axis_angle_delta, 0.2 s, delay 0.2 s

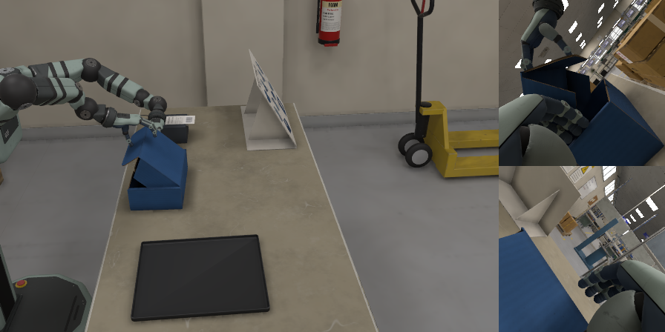R 559 -47 189, 37 6 -93, 91 19 37, 70, tips 12 -2 104, 18 81 106, 3 80 106, -10 81 102. L 568 99 73, 1 -58 -82, -2 82 -58, 51, tips 12 -8 104, 18 -71 105, 4 -72 106, -10 -71 102. Base. Camera 823 -1608 975, 5 86 -50, 100 -6 -1

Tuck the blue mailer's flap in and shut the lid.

right position: 1.0 -0.1 -1.9; rotation: 0.23 -0.97 0.08 3.1; gripper: 6.8; thumb: 0.0 0.2 0.0; index: 0.0 0.0 0.0; middle: 0.0 0.0 0.0; ring: 0.0 -0.1 0.0
left position: 0.0 0.0 -0.7; rotation: 0.76 0.61 0.23 0.4; gripper: 5.1; thumb: 0.0 0.0 0.0; index: 0.0 0.0 0.0; middle: -0.1 0.1 0.0; ring: 0.0 0.0 0.0
